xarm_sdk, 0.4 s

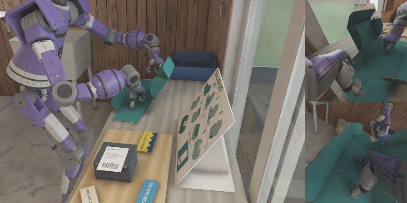R 441 -88 0, -2 -10 -99, 23 97 -10, 29, tips 16 16 107, 16 77 106, 6 43 74, -10 40 66. L 499 182 61, -29 -34 -89, -81 58 5, 30, tips 16 -16 107, 16 -78 108, 6 -44 74, -10 -40 66. Base. Camera 650 -1244 646, -9 88 -47, 99 11 1
right.set_servo_cartesian([441.3, -87.9, 0.4, -174.2, 0.3, 166.4])
right.set_gripper_position(256)
right.move_thumb(15.6, 16.2, 107.1)
right.move_index(16.2, 76.8, 106.3)
right.move_middle(6.2, 43.5, 74.1)
right.move_ring(-9.7, 40.3, 66.2)
left.set_servo_cartesian([499.0, 182.5, 60.9, 176.9, -26.4, -124.1])
left.set_gripper_position(265)
left.move_thumb(16.3, -15.9, 106.9)
left.move_index(16.3, -77.9, 107.8)
left.move_middle(6.5, -43.7, 74.1)
left.move_ring(-10.0, -40.2, 66.0)
base.move(0.0, 0.0, 0.0)

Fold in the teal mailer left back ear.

right.set_servo_cartesian([437.8, -92.6, -14.6, -171.9, -0.1, 166.6])
right.set_gripper_position(301)
right.move_thumb(15.6, 16.0, 107.7)
right.move_index(14.1, 86.1, 112.5)
right.move_middle(6.2, 43.5, 74.2)
right.move_ring(-9.7, 40.2, 66.3)
left.set_servo_cartesian([523.4, 164.8, 14.5, 167.5, -36.8, -112.7])
left.set_gripper_position(260)
left.move_thumb(16.4, -15.9, 106.8)
left.move_index(16.1, -77.3, 107.2)
left.move_middle(6.5, -43.6, 73.5)
left.move_ring(-10.0, -40.2, 66.1)
